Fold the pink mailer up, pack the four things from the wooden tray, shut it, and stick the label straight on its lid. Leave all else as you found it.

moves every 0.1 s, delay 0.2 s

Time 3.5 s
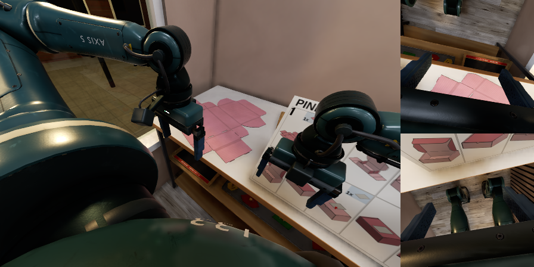C541 R551578292501600500575499433110e606532243 L486561314500600501425500566110e411500322 E541542

hold
R500498500 L500498500
R500493500e500493500 L500493500e500493500
R500487500e500486500 L500486500e500486500
R500481500e500481500 L500480500e500481500
R500476500e500478500 L500476500e500479499
R500475500e500477500 L500476500e500478499
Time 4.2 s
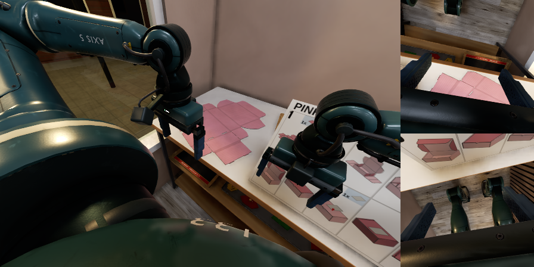C541 R551578292501600500575499433110e606532243 L486560314500600501425500566110e411500322 E541542

R500477500e500478500 L500477500e500478499
R500479500e500479500 L500479500e500479500
R500479500e500479500 L500480500e500479500
R500480500e500480500 L500481500e500480500
R500481500e500481500 L500481500e500481500
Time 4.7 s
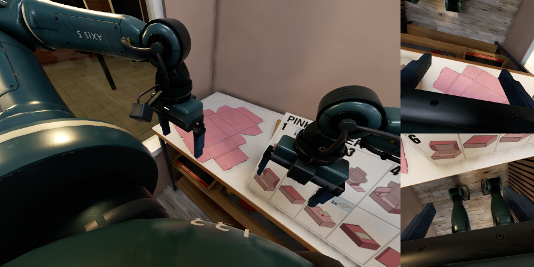C541 R551576292501600500575500433110e606531243 L486559314500600501425500566110e411499322 E541542

R500482500e500482500 L500481500e500481501
R500479500e500479500 L500479500e500479500
R500479500e500479500 L500480500e500479500
R500480500e500480500 L500481500e500480500
R500481500e500481500 L500481500e500480500
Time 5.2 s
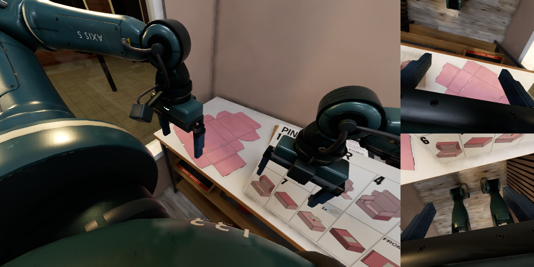C541 R551576292501600500575499433110e606532243 L486559314500600501425500566110e411500322 E541542

R500484500e500482500 L500484500e500481501
R500490500e500487500 L500490500e501485502
L500496500
hold
hold
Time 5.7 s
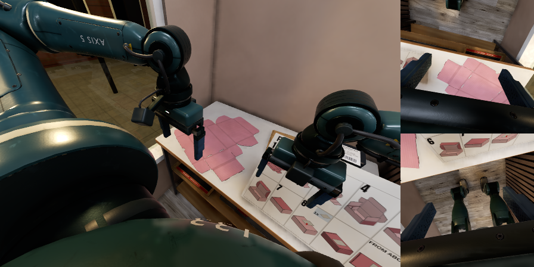C541 R551579292501600500575499433110e606532243 L486561314500600501425500566110e411500322 E541542

hold
hold
R487500498499506507500 L501498501495491496470
R472500496497512515500 L502497502489481491500
R459497494494517521500 L506494503483474487500
R452493494491521525500 L512491504480471484500
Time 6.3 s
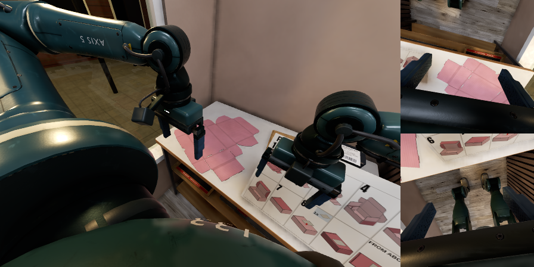C541 R547579291494600499570504429110e606535243 L486560314505600496419506559100e407507323 E541542

R452489494488524526500 L516488506478470482500
R455484495486524525500 L517485509477471482500e504592508
R456480497484525525500 L517482514475471482500e509578499
R458475499481526526500 L516478519473469481500e508564490
R462471502479526525500 L516475524472470480500
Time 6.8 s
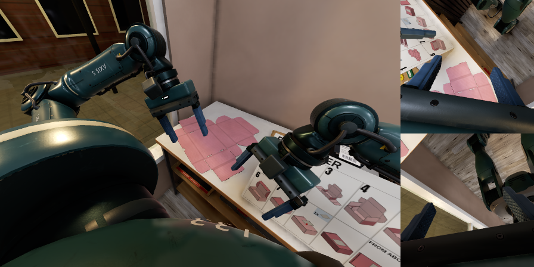C541 R522573288449586493531510405110e604546244 L493554318545584471412547499080e405551326 E541542

R466468506477526525500 L514473529470471480500
R471468509475525524500 L512473533468473480500
R477467512473524523500 L510473537467475480500
R481467515472523523500e499508498 L508475541466477481500
R486468518471522523500 L507478544465479481500
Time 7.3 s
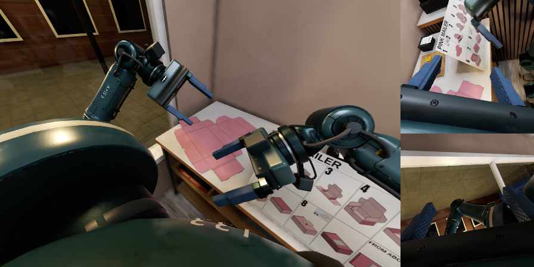C541 R503557291414551498485472405110e602555244 L500541333587541471452551429080e410574319 E541542

R491470521470522522500 L506482547464481482500
R496473524469521521500 L506486549463483483500
R500476526469520522500 L508491550461485484500
R503479528468519522500 L510498550460487486500
R507483528468518522500 L513504549460489487500
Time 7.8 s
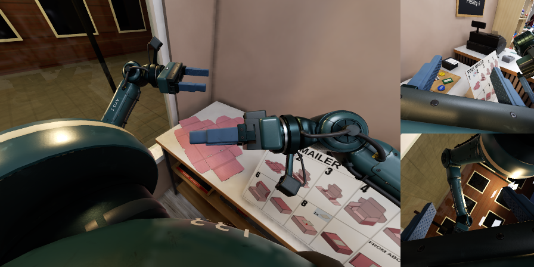C541 R498539304403513521478415452110e603556243 L504531361600492497496491400080e414582316 E541542

R510487529468518521500 L517511548460490489500
R513492529468518521500 L522518546459492491500
R516496530468517522500 L527524543458493492500
R517501528469516521500 L529528537460493494500
R517504524472515518500 L528530530464494497500
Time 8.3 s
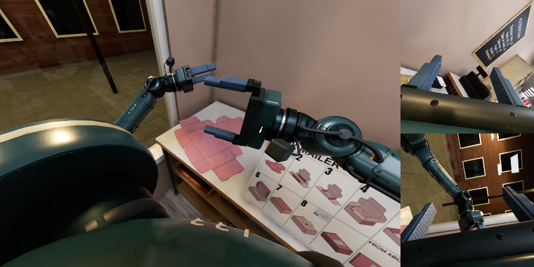C541 R503533318412498548507401508110e606546242 L512537385595481524503429430080e417579321 E541542

R516506520476513516500 L526531524467495499500
R513507516481511513500 L521527517474496500500
R510507511486508509500 L515520510482497501500
R507506507490505507500 L511516505487497502500
R506505505491505506500 L509515504488497502500
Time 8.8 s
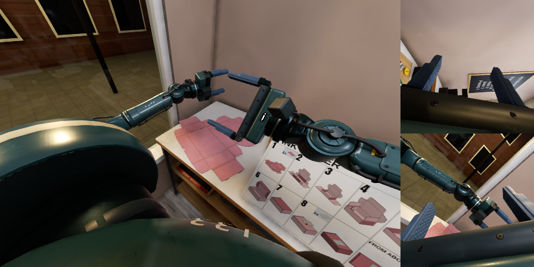C541 R511536330428499569542420543110e607533242 L526552398591495541502402482080e417564331 E541542

R507506506491505506500 L510515505488498502500
R506506506491505506500 L510515506488498501500
R507506507491505506500 L510515505488498501500
R506505505492505505500 L510514503489498502500
R506506504492504505500 L507513503490497502500
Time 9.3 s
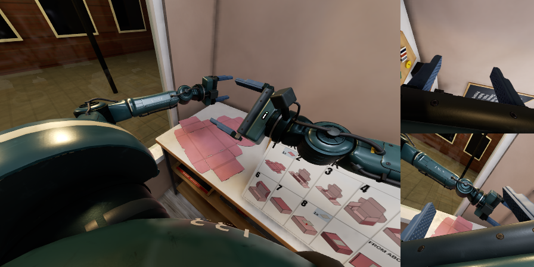C541 R515540334435504576557436552110e607529242 L533560401589507545504400507080e420551337 E541542

R505506503493504505500 L505513502491497502500
R505506504493504505500 L505514502491498502500
R505506503493504504500 L506514501491498502500
R506506503493504504500 L506514502491498503500
R505506503493504505500 L506512502492497503500
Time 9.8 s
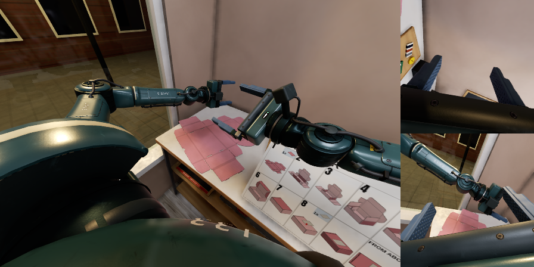C541 R518542335440508580566448555110e606526242 L536566402587516547506403523080e424540342 E541542

R505506504494504505500 L507512501491497502500
R506506504494504505500 L506512501491498501500
R509511504489507507500 L509519500487496503500
R513518504483511511500e496485501 L512530499480492506500e531472509
R516523504480513513500e496485501 L513533498476489507500
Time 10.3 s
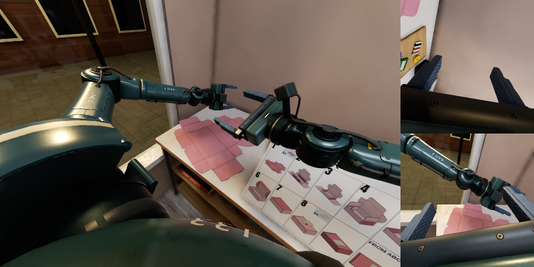C541 R521546337446513583575462555110e606524243 L539573403584527547507409540080e432531345 E541542

R514521503482511512500e496488501 L509529497479490507500
R510516501487509508500 L504519498486492505500
R507513499490507506500 L502514497489493504500
R506512499491506505500 L502513496490494504500
R507511499491506506500 L502513496491495504500
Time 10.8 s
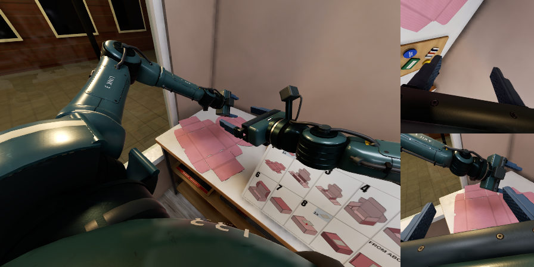C541 R529556339460530586590496543110e604518243 L545586402572552546506430571080e449517347 E541542

R507511499491506506500 L502514496490494504500
R507513499490507506500 L502514495489494505500
R508516497488509506500 L502515492488492506500
R510520494485511508500 L501517489486490507500
R511522492484512509500e495490502 L500518487485488507500e512504501
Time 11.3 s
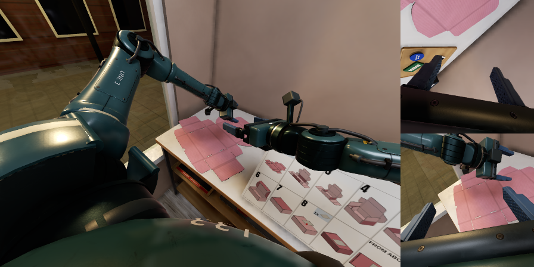C541 R532563338466540585594512532110e603516243 L546593400563565543503443582080e458515347 E541542

R512525490482514510500e494489502 L500518484483487508500e507511503
R514532484477518512500e493487503 L497520476479482511500e506518503
R517540476472523513500e491487503 L496520467476478514500e509522504
R518540469469526512500 L494517459475476515500e510522503
R516539462468527511500 L494513455476477515500e515519502
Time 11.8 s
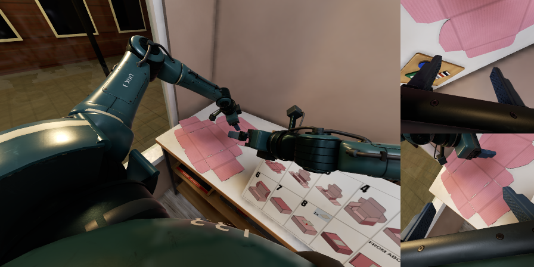C541 R539577331479564574593536495110e600510244 L546603390540586532484473595080e463521348 E541542

R514535457469528509500 L499509456481483513500e518508499
R514532451468528506500 L505505462486490509500
R513527446467528503500 L505502478493496505500
R511521445468526501500
R508513454474521499500
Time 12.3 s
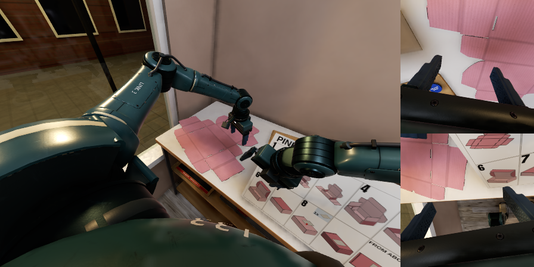C541 R548598306496596528562524425110e597508246 L546608368513599506458500591080e471526348 E541542

R505507467482515499500
R502503482490507499500 L500500500
hold
R500500500500500500500
hold
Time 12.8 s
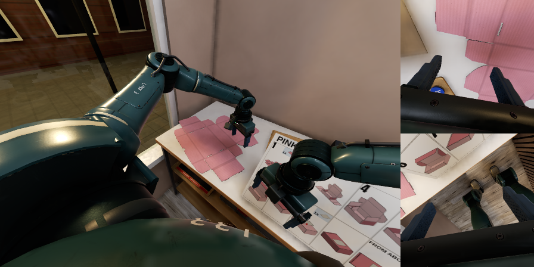C541 R551601290500600500542500409110e598509246 L546609368513599506458500591080e471526348 E541542

R501500500500500500500
hold
B501503501
B503509502
R499500501 B505515503
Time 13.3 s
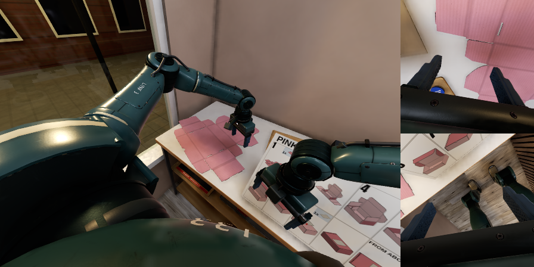C541 R551601291500600500542500409110e598509246 L546608368513599506458500591080e471526348 E541542

B507520504
B509524505
B511528505
B512531506
B512534507
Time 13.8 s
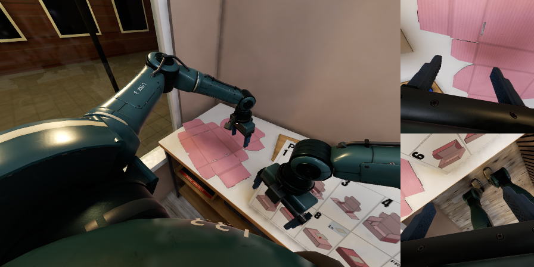C541 R551601291500600500542500409110e599509244 L546608368513599506458500591080e472526347 E541542

B512535507
B513536507
B513536507
B512534507
B511532506
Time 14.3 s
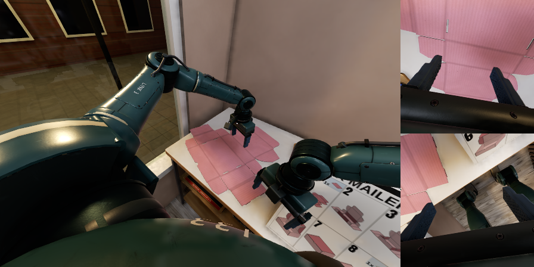C541 R551601290500600500542500409110e598509246 L546609368513599506458500591080e471526348 E541542

B510529505
B509525505
B508520505
B506516503
B504510502
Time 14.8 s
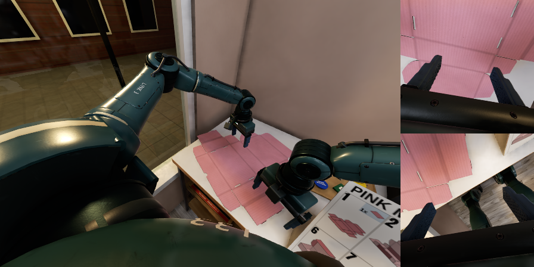C541 R551601290500600500542500409110e598509245 L546609368513599506458500591080e472526347 E541542

B501505501
hold
hold
hold
hold
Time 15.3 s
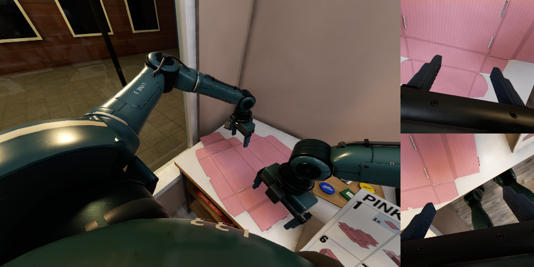C541 R551601291500600500542500409110e598509246 L546608368513599506458500591080e471526348 E541542

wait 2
E495501
E474503
E442507
E409510
E385513
